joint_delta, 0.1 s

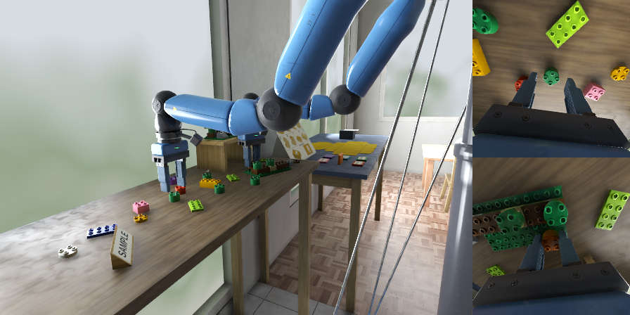R joints -18 23 73 0 -96 32, 551 -62 946, 0 0 -100, 25 97 0, 30. L joints 11 21 79 0 -99 -6, 554 306 958, 0 0 -100, -8 100 0, 50. Torso joints 828. Base. Camera -88 787 1198, 63 -75 -21, -77 -64 -4

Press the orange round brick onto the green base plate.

R501500496500504499470 L500500499500500500500 B500500500
